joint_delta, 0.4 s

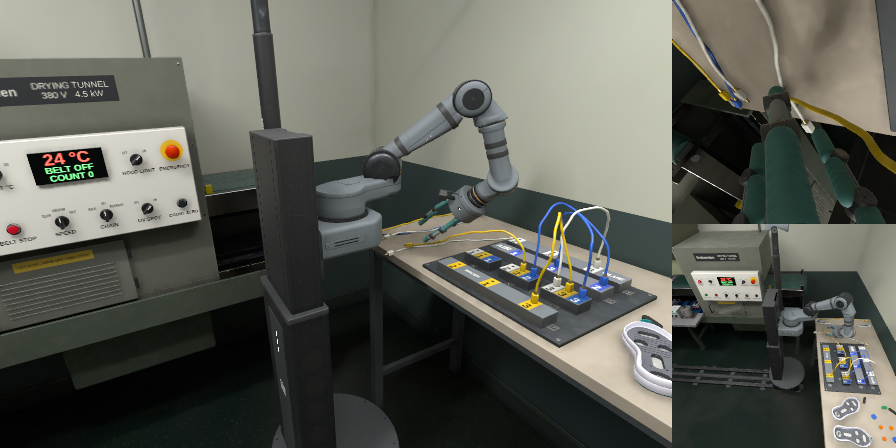R joints -10 48 45 119 6 72 -101, 395 33 933, -27 69 -68, 25 -63 -74, 58. Torso joints 792. Base. Camera -355 -874 1385, 39 86 -34, 90 -43 -5

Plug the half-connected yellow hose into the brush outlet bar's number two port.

R434564526574596382487471 B500500500
